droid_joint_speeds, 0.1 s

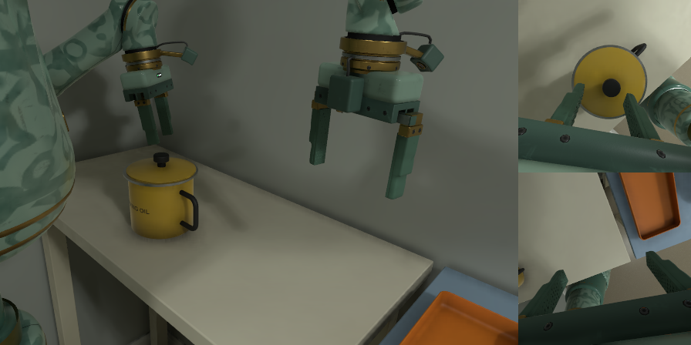R joints 88 48 -106 107 -123 88 -145, 416 -228 246, 0 0 -100, 0 -100 0, 110. L joints 6 11 -13 123 136 153 91, 350 182 191, 13 -15 -98, -74 -67 0, 56. Torso joints 536. Base. Camera 42 -514 417, 58 73 -37, 79 -61 6

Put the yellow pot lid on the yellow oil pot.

[0.00, 0.01, 0.00, 0.01, 0.00, 0.00, 0.00, 0.00, 0.22, 0.31, 0.27, -0.12, 0.22, 0.23, -0.28, 0.49, 0.000, 0.000, 0.000, 0.00]
